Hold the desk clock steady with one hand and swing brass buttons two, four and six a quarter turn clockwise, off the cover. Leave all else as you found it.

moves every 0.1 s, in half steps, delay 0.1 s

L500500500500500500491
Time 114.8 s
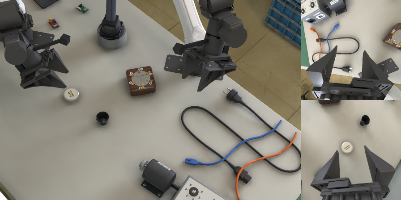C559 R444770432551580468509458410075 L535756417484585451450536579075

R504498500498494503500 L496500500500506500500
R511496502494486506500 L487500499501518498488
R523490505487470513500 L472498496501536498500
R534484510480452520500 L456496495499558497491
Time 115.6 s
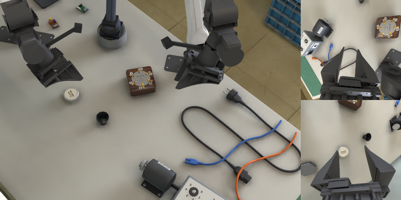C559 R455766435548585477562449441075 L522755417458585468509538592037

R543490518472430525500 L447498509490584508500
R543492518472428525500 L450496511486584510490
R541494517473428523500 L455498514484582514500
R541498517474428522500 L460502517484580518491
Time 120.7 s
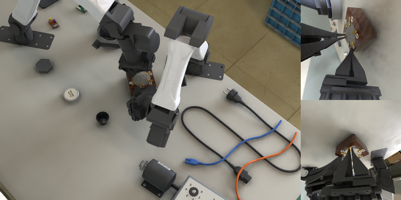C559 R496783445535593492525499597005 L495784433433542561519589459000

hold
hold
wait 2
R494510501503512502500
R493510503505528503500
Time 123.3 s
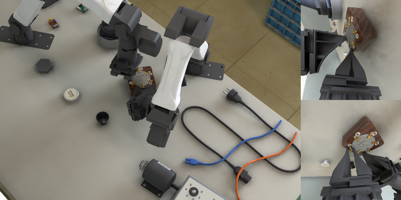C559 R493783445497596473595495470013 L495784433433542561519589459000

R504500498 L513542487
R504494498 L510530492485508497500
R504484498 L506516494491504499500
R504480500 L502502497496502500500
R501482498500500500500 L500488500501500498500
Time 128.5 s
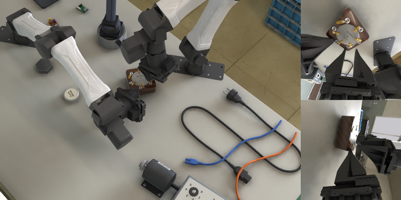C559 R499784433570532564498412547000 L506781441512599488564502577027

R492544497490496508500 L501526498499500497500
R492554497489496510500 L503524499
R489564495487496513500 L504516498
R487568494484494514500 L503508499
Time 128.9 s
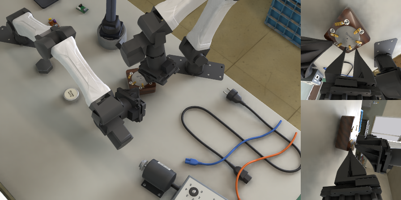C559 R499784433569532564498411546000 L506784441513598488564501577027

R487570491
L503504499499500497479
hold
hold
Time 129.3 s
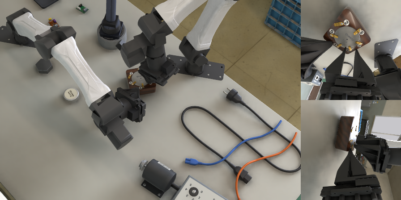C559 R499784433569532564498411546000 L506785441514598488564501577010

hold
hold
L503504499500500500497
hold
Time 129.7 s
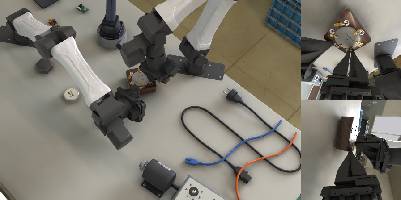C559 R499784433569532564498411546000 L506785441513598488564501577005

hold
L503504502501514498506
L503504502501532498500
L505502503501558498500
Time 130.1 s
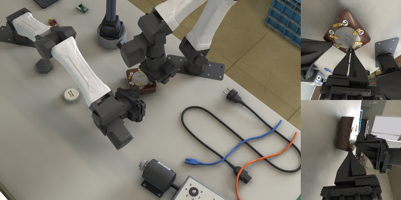C559 R499784433569532564498411546000 L506785441512598486571501570005

L507502504498580499500
L508502505498590499500
L508502503498592499500
L508502503498592499500
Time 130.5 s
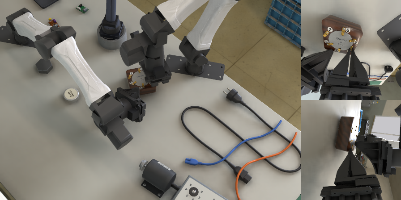C559 R499784433569532564498411546000 L506785441501598481598502520005

L509502501498586499500
L509502501498566499500
L508502503498546499500
L509502501499522497500
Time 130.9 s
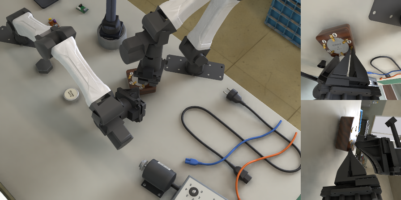C559 R499784433569532565498411546000 L506784441491598481596504473005

L507502500499508497500
hold
hold
L506502502499502497510
L506502502499502497508
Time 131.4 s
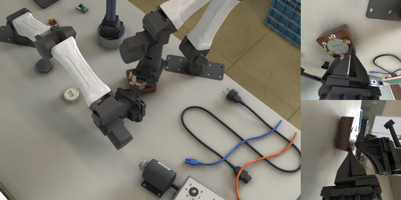C559 R499784433569532565498411546000 L506784441490598481595504470012

hold
hold
L506498502
L508490503
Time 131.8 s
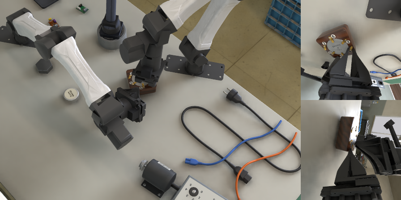C559 R499784433569532565498411546000 L507784441491598482595503470013

L502484504501496498500
L488482507502488501500
L477484514506474502506
L469484523510456499500
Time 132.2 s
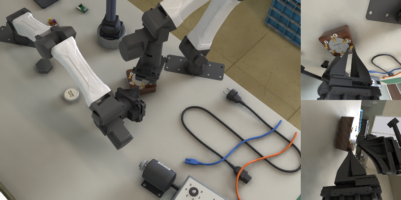C559 R499784433569532565498411546000 L505782443492598483597504478018

L464488529512444496500
L463496531511442498500
L469502525510452499500
L478504519507466500500
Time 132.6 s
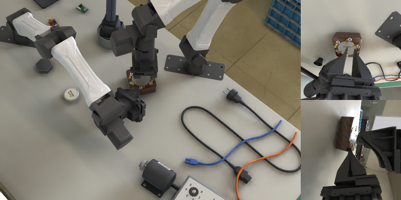C559 R499784433569532565498411546000 L499781449499599489599503515019

L485502512506478499500
hold
hold
L499500502
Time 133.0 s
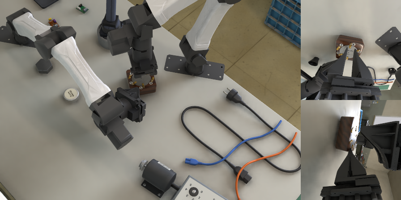C559 R499784433569532565498411546000 L497781450500600491597502525019

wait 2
L497510501
L496520502501500503500
L499522502500500500500
L502516501
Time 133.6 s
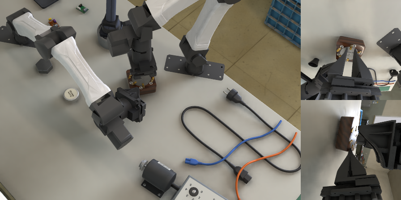C559 R499784433569532565498411546000 L496784450499600491597503524019

L502508501
hold
L502504501
L502504501501498498487
hold
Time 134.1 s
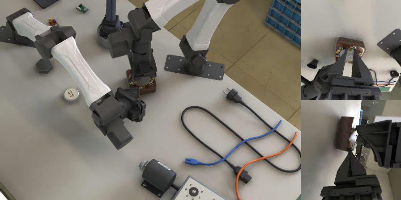C559 R499784433569532565498411546000 L496785450500600491597503525019

L502504501
hold
hold
L502504501501500498497
hold
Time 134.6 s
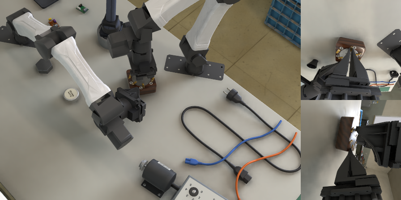C559 R499784433569532565498411546000 L496784450500600491597503525005

hold
L504504500499514497505
L504504500499528497500
L503504499498550499500
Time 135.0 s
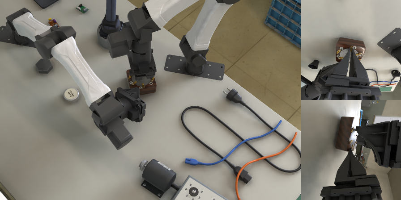C559 R499784433569532565498411546000 L496784450499600491599503517005

L503504499498570499500
L503504499497582498500
L503502499497584498500
L503502499497584498500
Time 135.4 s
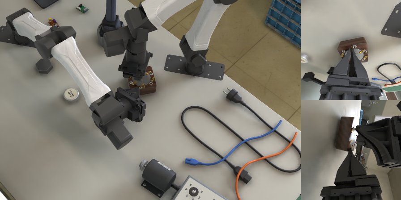C559 R499784433569532565498411546000 L495785451492599492594505466005

L504502500497584498500
L502502501494584498500
L502502501494582498500
L503502499496580500500
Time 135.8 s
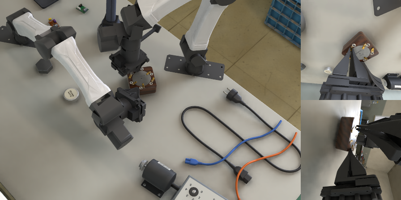C559 R499784433569532565498411546000 L494785452488599496560504420005

L503502499497574498500
L503502499497558498500
L504502498497540498500
L503502495497520498500
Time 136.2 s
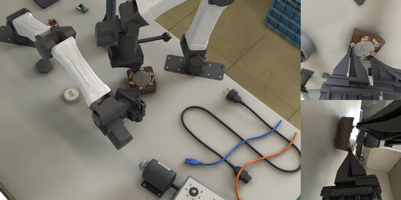C559 R499784433569532565498411546000 L494785452486599501523504403005

L503502495497508498500
hold
hold
L503502495497502498510
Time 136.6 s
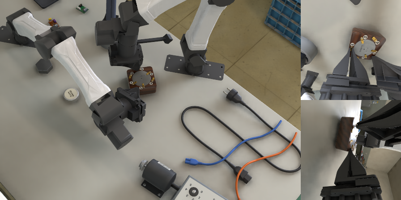C559 R499784433569532565498411546000 L494785452486599501520504402005

L503502495497502498508
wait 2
R490560494484494511500 L504498498
R494540494488496507500 L504490498
R496522495493498503500 L503474502
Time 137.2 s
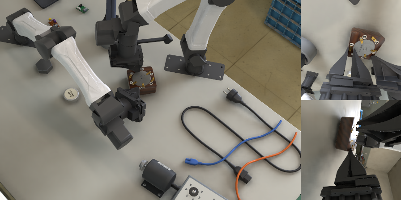C559 R499784434569532565498411546000 L495784452487599500520503402014

R499504497497500501500 L502456504
R503486499498500499500 L505438510499500502522
R502468501 L510424521
R497454505497498498510 L514416526500500500540
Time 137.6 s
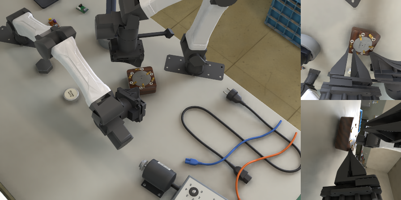C559 R499782433570531564499411545000 L496775454487599500520503402031

R485450509 L517414530
R473452520497500498540 L516422527500500500517
R458452532498500499540 L514434523
R452456534498500499540 L511452516
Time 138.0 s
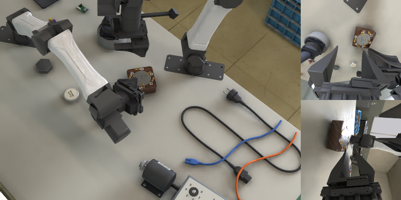C559 R495774436570531564498411545044 L499759459487599501519503402075

R457466527498500499525 L507468512
R469480518 L503482507
R484490511
R493496503 L500496500
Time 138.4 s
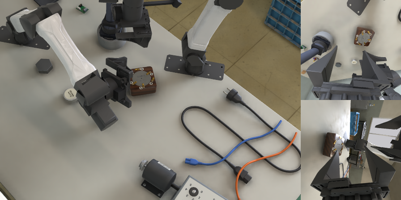C559 R488768441570531564497411545075 L500754461487599501519503402075

R498498499497500501500
R498498499
hold
hold
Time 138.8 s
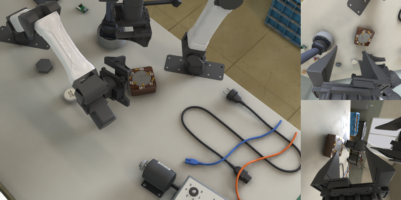C559 R488768441570531564498411546075 L500754461487599501519503402075

hold
hold
hold
hold
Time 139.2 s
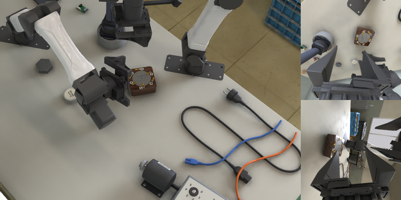C559 R488768441570531564498411545075 L500754461487599501519503402075

hold
hold
hold
hold
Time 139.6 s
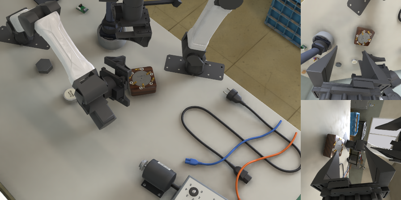C559 R488768441570531564498411545075 L500754461487599501519503402075

done
